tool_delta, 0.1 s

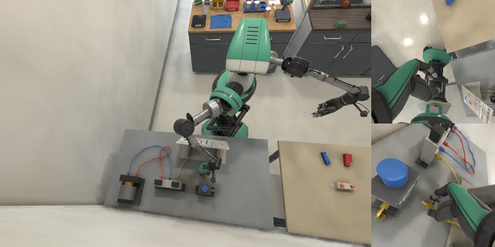R 0 1305 195, 16 97 -18, -98 18 12, 10, tips 14 33 125, 24 57 125, 7 57 125, -10 43 56, -22 41 51. L 676 1007 497, -91 41 -11, -38 -90 -20, 29, tips 15 -25 125, 24 -69 126, 7 -69 126, -10 -40 66, -21 -39 59. Base. Camera 1355, -10 90 42, 99 11 0

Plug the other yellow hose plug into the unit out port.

R511501501496493498490t502527489i498488496m498485492r500500500l500500500 L500500500500500500499t500500500i500500500r500500500l500500500 B500500500
